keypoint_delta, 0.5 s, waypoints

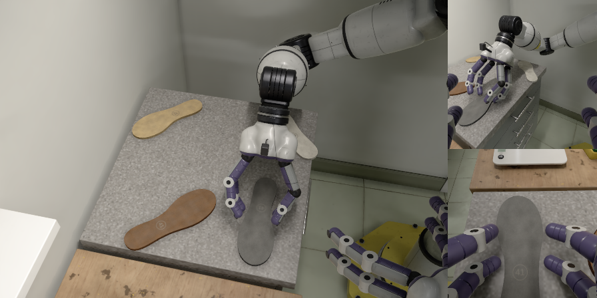R 76 1057 638, -15 73 -67, -98 0 22, 74, tips 29 -50 235, 29 50 234, -29 49 234, -29 -50 234. L 322 842 457, -32 29 90, 95 3 32, 202, tips 29 117 235, 29 -117 234, -29 -117 234, -29 117 234. Camera 1100, -1 78 63, 100 1 0

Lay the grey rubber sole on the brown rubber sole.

R500497500460500509540500491t500523500i500478500m500492500r500506500 L500500500
